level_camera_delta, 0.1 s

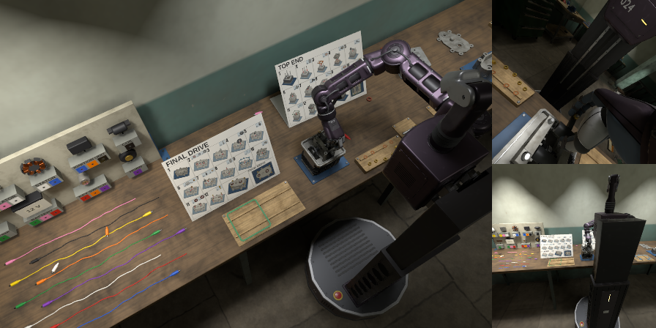R 271 1193 740, 0 100 3, 52 3 -85, 38, tips 12 13 105, 20 60 105, 4 67 106, -9 36 47, -18 35 43. Base. Camera 1407, -5 88 48, 100 5 0

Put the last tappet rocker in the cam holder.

R500511498501497501485t500508499i500500500m500492499r500500500l500500500 B500500500
